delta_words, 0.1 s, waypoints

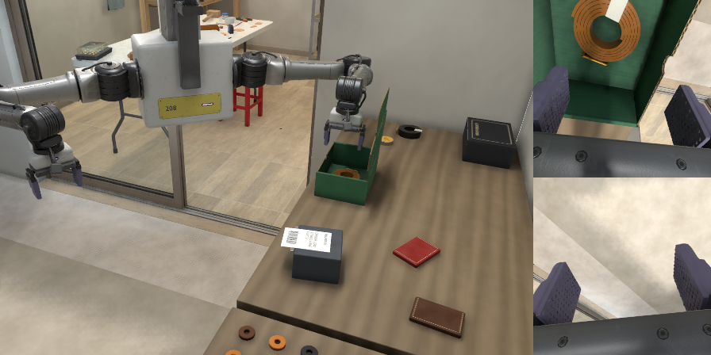R -518 609 1012, 1 100 -1, -76 0 -65, 92. L 259 605 1314, 0 100 0, -95 0 31, 94. Base. Camera 739, 1 49 87, 100 -3 0

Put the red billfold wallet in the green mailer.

R away 1 tipaway 0 L up 1 away 1 tipaway 0 B512489569
